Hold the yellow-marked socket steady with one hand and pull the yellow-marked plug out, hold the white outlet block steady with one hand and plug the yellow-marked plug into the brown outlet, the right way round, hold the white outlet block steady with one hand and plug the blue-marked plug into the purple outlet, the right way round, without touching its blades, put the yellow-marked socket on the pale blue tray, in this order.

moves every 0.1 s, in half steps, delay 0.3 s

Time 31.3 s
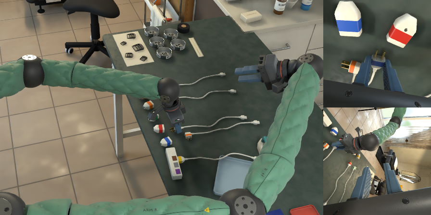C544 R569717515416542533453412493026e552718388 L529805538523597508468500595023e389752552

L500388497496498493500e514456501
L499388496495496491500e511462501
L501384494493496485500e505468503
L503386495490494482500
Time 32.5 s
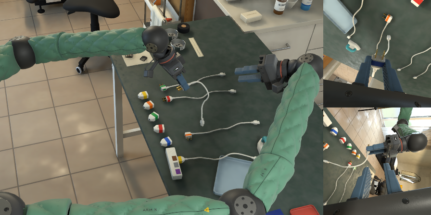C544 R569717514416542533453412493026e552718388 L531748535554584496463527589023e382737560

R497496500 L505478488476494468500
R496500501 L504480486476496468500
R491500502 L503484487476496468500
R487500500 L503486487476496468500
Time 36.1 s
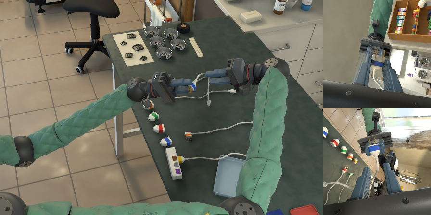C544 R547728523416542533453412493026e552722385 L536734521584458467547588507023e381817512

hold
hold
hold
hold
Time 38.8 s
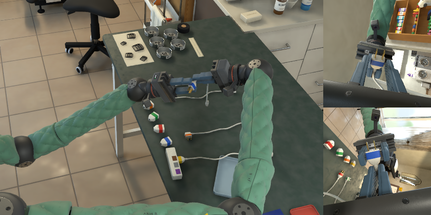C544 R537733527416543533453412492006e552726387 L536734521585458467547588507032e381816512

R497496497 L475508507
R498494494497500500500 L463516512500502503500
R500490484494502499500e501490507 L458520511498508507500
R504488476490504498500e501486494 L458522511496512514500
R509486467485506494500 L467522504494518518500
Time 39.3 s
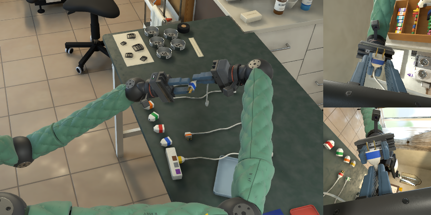C544 R537733527416543533453412492006e552726387 L534735521585458467547588507032e379818513

R514486463478508492500 L476522496491522523500
R516488463474508493500 L487524490489524527520
R522492467470510491500 L491524489491524530500
R524496470468512490500 L491526489491524530500
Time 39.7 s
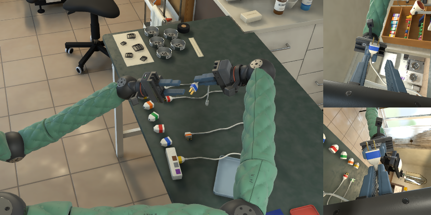C544 R538732522417546532451413500006e552722382 L526741524585465461539592501032e369817520

R526496471470514488500 L491526486490522532500
R527498470470516488500 L493526485491520533500
R528500472469516487500e498474507 L495526484491518533500
R531502472469516487500e498474510 L495528484492518535500
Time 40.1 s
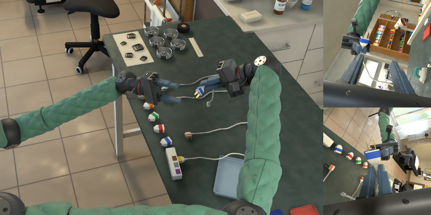C544 R543731516422557527447418521006e552717379 L525747521583479449518598489052e365810531

R533502473469518487500e497476513 L495528484492518535500
R533506473470520486500 L495528484492516535500
R531508472470520486500 L496530483492514538500
R530510473473520486500 L496528483495514538500e520448528
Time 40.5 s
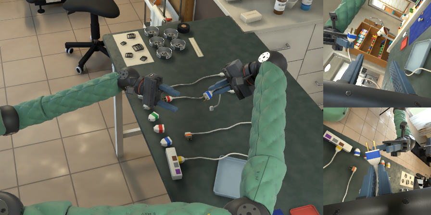C544 R550731510431569521444430545006e552711377 L524753518579495439491598481052e363801540

R527514473475520485500 L495530484495512538500e522452524
R525518474475520485500 L495530484495510538500e525456518
R521520475475522485500 L496530483495510538500e529458513
R519524476476522483500 L496530483496510537500e533456512
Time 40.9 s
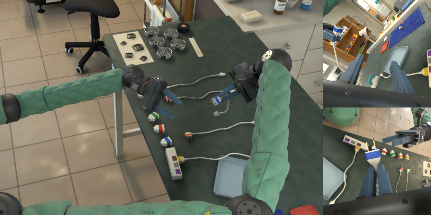C544 R557734504441579515447448566006e552707375 L524760515571511430463590478052e364792547

R514532476479520484500 L496532483498508538500e535458508
R507540477479522484500 L496532483499506540500
R502546477482522484500 L498532481499506540500
R495558478483520486500 L496534480500504538500
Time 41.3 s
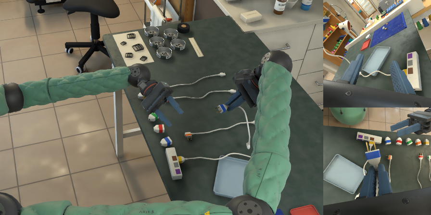C544 R563739499452587508454467582006e552704373 L523768511560526425439576478052e367783551

R488570479483520486500 L496534480502504540500
R478580482486518486500e501516502 L496532483502502537500
R470588483490514488500e502518506 L496530485502500534500
R465592485492512491500e502524506 L496528485504500530500
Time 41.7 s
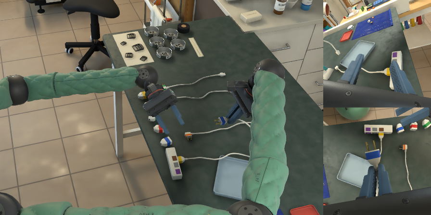C544 R564750494463593502465484592006e552705370 L523775508547541422419555480052e372775553

R459596485494510492500e503532510 L497524484504500527500
R456598487495508494500e503532513 L497524484504500527500
R454598488496506495500 L497526487505500525500
R458588490497504497500 L497530487505500525500
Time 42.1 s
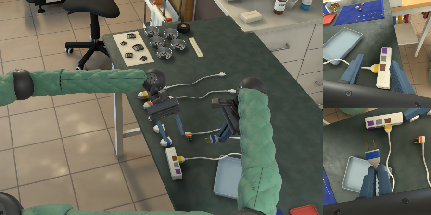C544 R559770491471596497475495597006e552709367 L523783504534553422407532481052e378768553

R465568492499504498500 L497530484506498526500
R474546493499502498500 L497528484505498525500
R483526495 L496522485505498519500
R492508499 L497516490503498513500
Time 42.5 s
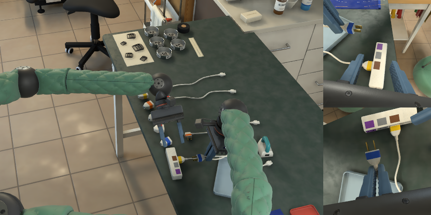C544 R551791488475597495479499598006e552715366 L523789501523561424403514482052e384764552

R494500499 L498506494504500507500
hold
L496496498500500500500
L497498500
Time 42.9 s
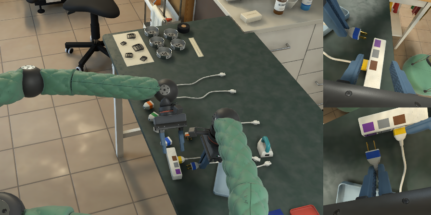C544 R547798487475597495480500598006e552717366 L523795498515566426402500480052e388762550

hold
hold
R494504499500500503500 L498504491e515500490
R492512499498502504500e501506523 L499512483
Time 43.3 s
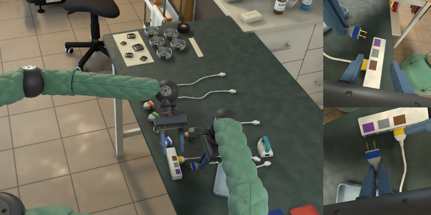C544 R547798487475597495480500598006e552717366 L523795498514566426402499480052e389762549

R489522496498502507500 L501522473
R487524497496502508500 L503526466500502497500
R486526496496502508500 L503528466
R487520497 L501524473
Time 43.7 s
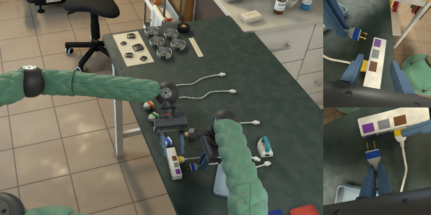C544 R547800487473596494481500598006e552718367 L524797496514566426402499480052e389762549

R490512498498500501500 L499514483
R493504498 L498504488
hold
hold
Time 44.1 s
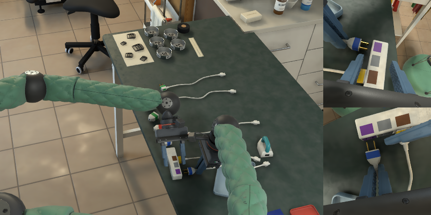C544 R545806487468595493482501598006e552720368 L525803490514566426402500481052e391766547

L497498500500500500460
L497498500500500500460
L497496500500500500460
L497496500500500500460
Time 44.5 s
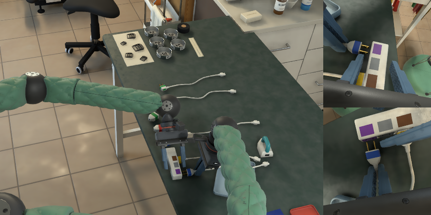C544 R544807487468594492482502598006e552720368 L525804489514566426402500481052e391766546

L497496500500500500490
L497496500500500500490
L497496500502500499490
hold
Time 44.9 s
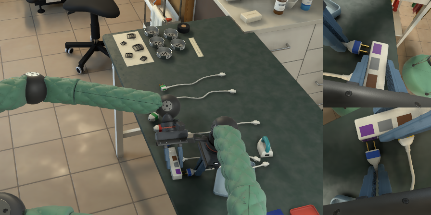C544 R544807487468594492482502598006e552720368 L525804489514566426402500481034e391767546

L497496500500500500500
hold
hold
hold
hold
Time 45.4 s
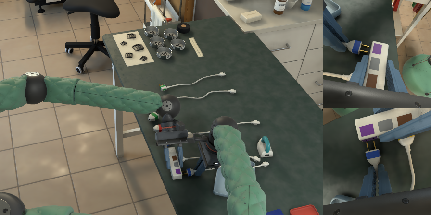C544 R544807487468594492482502598006e552720368 L525804489514566426402500481034e391766546

R494496499
hold
R492496499
R489494499
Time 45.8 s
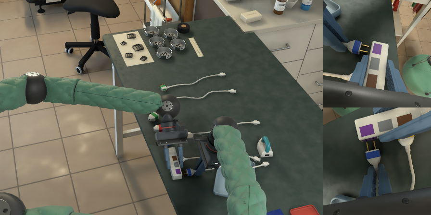C544 R544807487468594492482502598006e552720368 L525804489514566426402500481034e391767546

R485494497498500501500 L499496498500498500500
R482496497 L500496500
R479496496500500503500 L503496500500496497500
R476496496 L506496501502494496500
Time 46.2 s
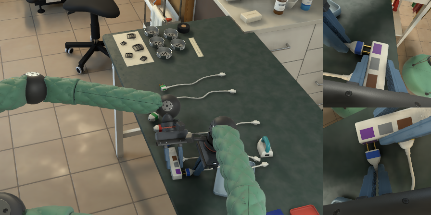C544 R543806487468594492482502598006e552720368 L525804489514566426402500481034e391766546

R478496495500500503500 L507496502502492496500
R476498496 L511496504502490496500
R475498497499500506500 L514496504502488496500
R476498496
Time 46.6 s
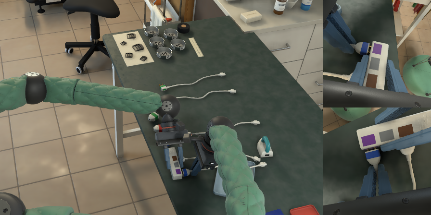C544 R540806486468594492482502598006e552721368 L525804489515566427402500481034e391767546

hold
hold
hold
R483498498 L508496501500492497500
